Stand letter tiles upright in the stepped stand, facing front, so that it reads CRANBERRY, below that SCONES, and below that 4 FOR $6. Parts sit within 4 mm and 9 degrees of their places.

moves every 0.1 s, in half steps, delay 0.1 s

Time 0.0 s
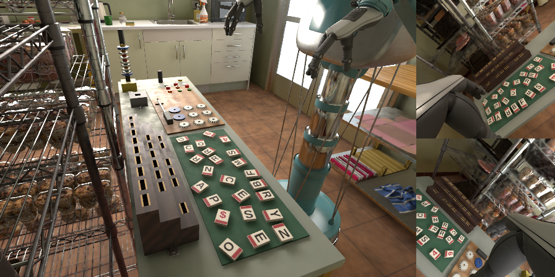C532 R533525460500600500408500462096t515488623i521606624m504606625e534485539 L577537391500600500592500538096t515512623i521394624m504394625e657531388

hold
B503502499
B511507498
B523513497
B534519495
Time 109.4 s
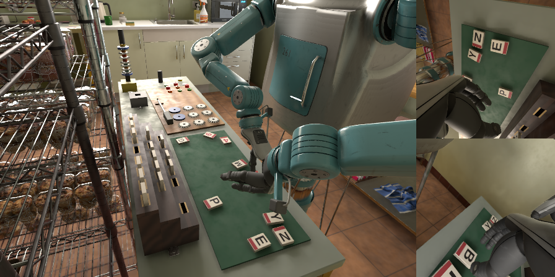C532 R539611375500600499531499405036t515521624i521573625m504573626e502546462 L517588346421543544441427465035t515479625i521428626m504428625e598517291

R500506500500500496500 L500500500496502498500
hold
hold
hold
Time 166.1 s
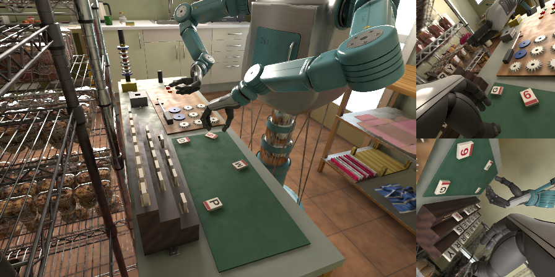C532 R473574452419508443558508419035t515521625i521571625m504572626e476525554 L511597421494600507598508480034t515478624i521429625m504428625e578523357

hold
hold
hold
hold
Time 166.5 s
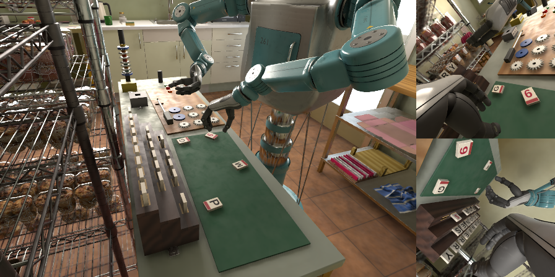C532 R474574452418508443558508419035t515521625i521571625m504572626e476525554 L512597421494600507598508480034t515478624i521429625m504428625e578523357

hold
hold
R497500506496496504500 L497500503491502495500t500502500i500498500m500498500
R495502514493492510500 L496500507484504488500
R490506532491490513500 L490500518479508481500
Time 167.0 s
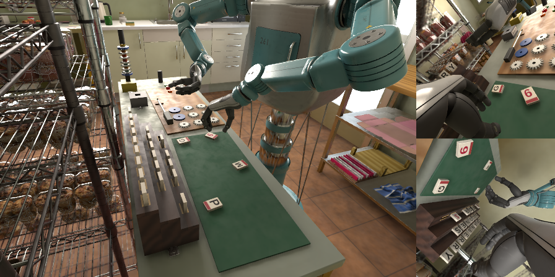C532 R473574453420504440560508420035t515521625i521571625m504572626e477525556 L511597421498600502598503478037t515479624i521427625m504427625e573521359

R487508547489488515500 L483502528476510476500
R485508565489488515500 L476502538476512473500
R484508577491488513500e531486555 L471502547479514473500
R485506589493490510500 L469502553484520472500e426486573
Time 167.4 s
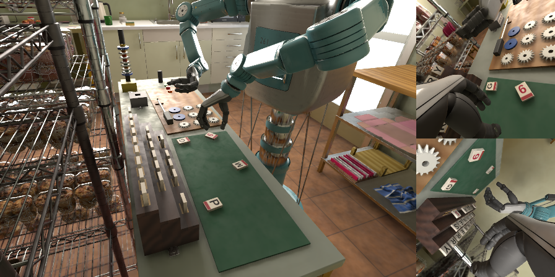C532 R471575464425492435565509424035t515521625i521571625m504572626e482523566 L508597427513598486595483472038t515480624i521427625m504426625e555513371

R488504597495492509500 L469504558490524472500e440504573
R501492595499498501500e547466564 L473504557497526473500
R514484586505506494500 L479504551502530477500
R524478554511514485500 L484506542506532481500
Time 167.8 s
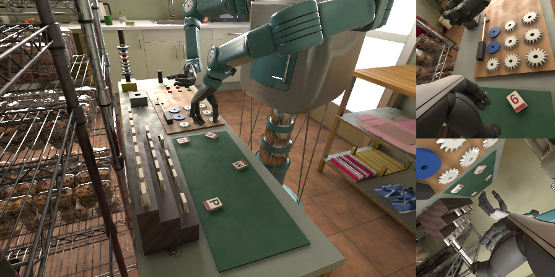C532 R470574486426490433566509426035t515521625i521571625m504572626e492516579 L502598440530592476581462455038t515480624i521427625m504426625e544514385

R528476520513518479500 L489506533511534485500
R521482500512516481500 L493508523512534489500
R511490497511512485500 L497508519515534492500
L501508514514536494500
